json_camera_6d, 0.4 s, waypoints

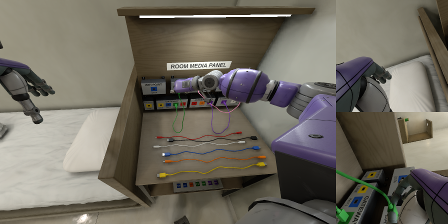R 59 -115 644, -12 3 99, -99 -4 -12, 4, tips 17 33 107, 20 59 110, 6 45 62, -10 44 55. L -321 -23 287, 0 70 72, 45 64 -62, 96, tips 15 12 123, 21 -106 124, 4 -106 125, -13 -107 122. Base. Head -27 46. Camera 1377, 0 -70 -72
{"right": {"position": [0.059, -0.115, 0.644], "rotation": [-0.032, 0.999, -0.034, -0.993, -0.036, -0.115], "gripper": 0.004, "thumb": [0.017, 0.033, 0.107], "index": [0.020, 0.059, 0.110], "middle": [0.006, 0.045, 0.062], "ring": [-0.010, 0.044, 0.055]}, "left": {"position": [-0.321, -0.023, 0.287], "rotation": [0.893, -0.324, 0.313, 0.450, 0.640, -0.622], "gripper": 0.096, "thumb": [0.015, 0.012, 0.123], "index": [0.021, -0.106, 0.124], "middle": [0.004, -0.106, 0.125], "ring": [-0.013, -0.107, 0.122]}, "base": [0.000, 0.000, 0.000], "head": [-0.467, 0.799]}

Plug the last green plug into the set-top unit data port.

{"right": {"position": [0.058, -0.120, 0.648], "rotation": [-0.037, 0.999, -0.036, -0.988, -0.041, -0.146], "gripper": 0.000, "thumb": [0.019, 0.047, 0.099], "index": [0.021, 0.043, 0.099], "middle": [0.006, 0.045, 0.063], "ring": [-0.010, 0.044, 0.055]}, "left": {"position": [-0.321, -0.023, 0.287], "rotation": [0.893, -0.324, 0.312, 0.450, 0.640, -0.622], "gripper": 0.096, "thumb": [0.015, 0.012, 0.123], "index": [0.021, -0.106, 0.124], "middle": [0.004, -0.106, 0.125], "ring": [-0.013, -0.107, 0.122]}, "base": [0.000, 0.000, 0.000], "head": [-0.467, 0.799]}
